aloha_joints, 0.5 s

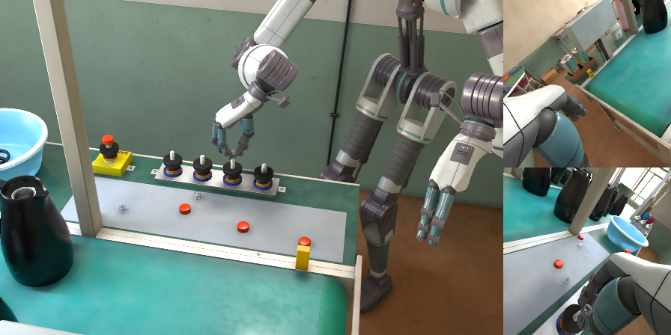R joints 43 22 -48 120 -3 -111 75, 581 -58 113, 0 1 -100, 86 -50 -1, 8, tips 22 43 153, 33 70 154, 9 72 155. L joints 14 39 27 128 34 -96 21, 516 522 251, 0 0 -100, -94 -34 0, 119, tips 21 14 152, 30 -130 154, 6 -130 154. Torso joints 513. Base. Camera 1369 933 992, -53 -61 -59, -77 64 3
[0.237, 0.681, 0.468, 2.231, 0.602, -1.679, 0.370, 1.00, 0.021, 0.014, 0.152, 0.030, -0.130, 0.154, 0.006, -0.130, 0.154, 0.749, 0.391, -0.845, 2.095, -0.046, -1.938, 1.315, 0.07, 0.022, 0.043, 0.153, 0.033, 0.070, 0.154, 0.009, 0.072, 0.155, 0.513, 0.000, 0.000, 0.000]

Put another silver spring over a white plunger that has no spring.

[0.237, 0.681, 0.467, 2.231, 0.601, -1.678, 0.370, 1.00, 0.021, 0.013, 0.152, 0.030, -0.130, 0.154, 0.006, -0.130, 0.154, 0.744, 0.390, -0.847, 2.081, -0.050, -1.924, 1.317, 0.00, 0.021, 0.049, 0.151, 0.033, 0.068, 0.154, 0.009, 0.068, 0.154, 0.513, 0.000, 0.000, 0.000]
